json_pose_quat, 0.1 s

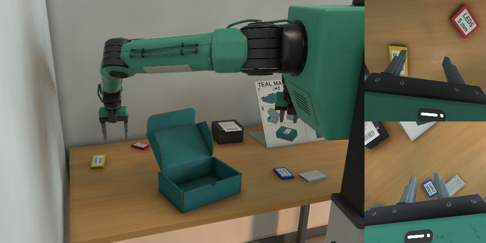R 386 28 214, 52 -15 -84, -28 -96 0, 36. L 596 669 92, 8 -2 -100, -5 -100 2, 76. Base. Camera -785 533 649, 93 -9 -34, -10 -99 0
{"right": {"position": [0.386, 0.028, 0.214], "rotation": [0.041, 0.950, -0.136, 0.278], "gripper": 0.036}, "left": {"position": [0.596, 0.669, 0.092], "rotation": [0.012, 0.999, -0.023, 0.039], "gripper": 0.076}, "base": [0.000, 0.000, 0.000]}

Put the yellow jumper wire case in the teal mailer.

{"right": {"position": [0.387, 0.028, 0.213]}, "left": {"position": [0.559, 0.714, 0.080], "rotation": [0.006, 1.000, -0.009, 0.014]}, "base": [0.000, 0.000, -0.001]}
